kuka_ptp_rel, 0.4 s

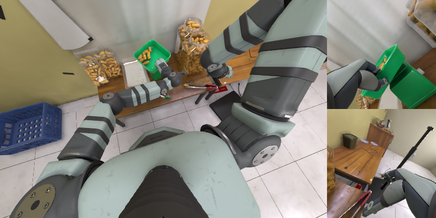R joints 141 24 6 134 63 15 99, 388 -425 182, 38 -12 -91, -20 -98 5, 81, tips 13 -10 103, 18 89 104, 3 90 105, -11 90 102. L joints 67 -13 82 70 -23 93 -98, 561 -144 149, 53 7 -84, -82 -20 -53, 0, tips 13 -34 104, 18 -46 106, 4 -42 105, -8 -36 47. Torso joints 264. Camera 106 -19 671, 34 -11 -93, -31 -95 0

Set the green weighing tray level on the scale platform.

L: PTP_REL {A1 -1.18, A2 6.70, A3 2.26, A4 8.36, A5 2.45, A6 -8.24, A7 -3.64}
L: GRIP(0.3)
L: SET_thumb({thumb_x -1.1, thumb_y 0.0, thumb_z -0.8})
